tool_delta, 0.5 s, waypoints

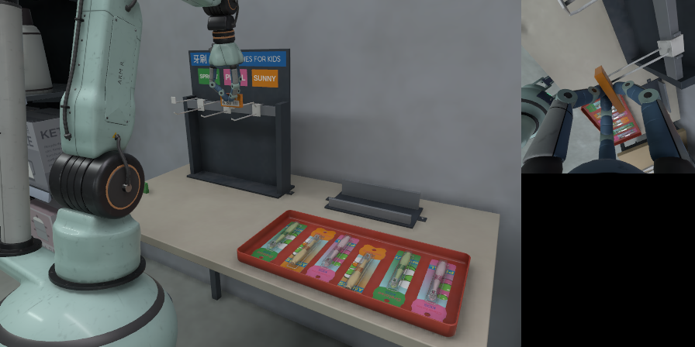R -91 147 1053, 4 99 13, 100 -4 -1, 9, tips 0 -12 145, 15 8 147, -8 1 144. Base. Camera 493, -1 34 94, 100 3 0

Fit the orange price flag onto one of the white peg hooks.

R500501502500500500507t500495500i505502499m496502500 B500500500
